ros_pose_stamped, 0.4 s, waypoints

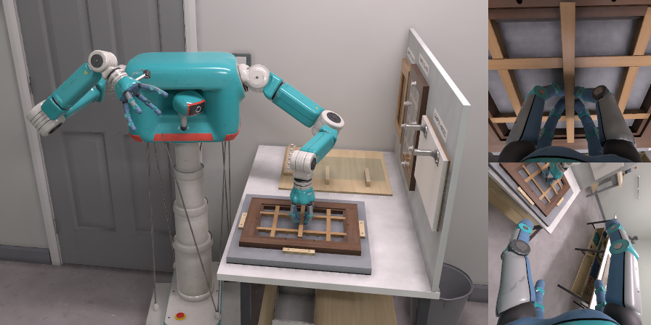R 431 -62 1246, 41 67 -62, 91 -23 34, 126, tips 0 -73 123, 72 0 123, 0 72 123, -72 0 123. L 414 418 852, -1 2 -100, -57 82 2, 16, tips 0 15 122, 16 0 122, 0 -15 122, -15 0 123. Base. Camera 1961 221 1769, -91 0 -41, 1 100 -1
right_pose: {position: {x: 0.4308, y: -0.0624, z: 1.2461}, orientation: {x: -0.664, y: -0.607, z: -0.419, w: 0.124}}
right_gripper: {position: 0.1261}
right_thumb: {thumb_x: 0.0000, thumb_y: -0.0726, thumb_z: 0.1232}
right_index: {index_x: 0.0724, index_y: 0.0000, index_z: 0.1233}
right_middle: {middle_x: 0.0000, middle_y: 0.0724, middle_z: 0.1233}
right_ring: {ring_x: -0.0724, ring_y: 0.0000, ring_z: 0.1233}
left_pose: {position: {x: 0.4135, y: 0.4179, z: 0.8523}, orientation: {x: 0.299, y: -0.954, z: -0.008, w: 0.001}}
left_gripper: {position: 0.0163}
left_thumb: {thumb_x: 0.0000, thumb_y: 0.0147, thumb_z: 0.1221}
left_index: {index_x: 0.0156, index_y: 0.0000, index_z: 0.1219}
left_middle: {middle_x: 0.0000, middle_y: -0.0150, middle_z: 0.1222}
left_ring: {ring_x: -0.0155, ring_y: 0.0000, ring_z: 0.1227}
base: {forward: 0.0000, left: 0.0000, turn_left: 0.000}

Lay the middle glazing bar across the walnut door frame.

right_pose: {position: {x: 0.4307, y: -0.0624, z: 1.2461}, orientation: {x: -0.664, y: -0.607, z: -0.419, w: 0.124}}
right_ring: {ring_x: -0.0723, ring_y: 0.0000, ring_z: 0.1233}
left_pose: {position: {x: 0.4131, y: 0.4180, z: 0.8492}, orientation: {x: 0.304, y: -0.953, z: -0.006, w: -0.002}}
left_gripper: {position: 0.0013}
left_thumb: {thumb_x: 0.0000, thumb_y: -0.0012, thumb_z: 0.1131}
left_index: {index_x: -0.0064, index_y: -0.0010, index_z: 0.1089}
left_middle: {middle_x: -0.0020, middle_y: 0.0080, middle_z: 0.1082}
left_ring: {ring_x: 0.0045, ring_y: -0.0010, ring_z: 0.1121}
base: {forward: 0.0001, left: 0.0000, turn_left: 0.000}
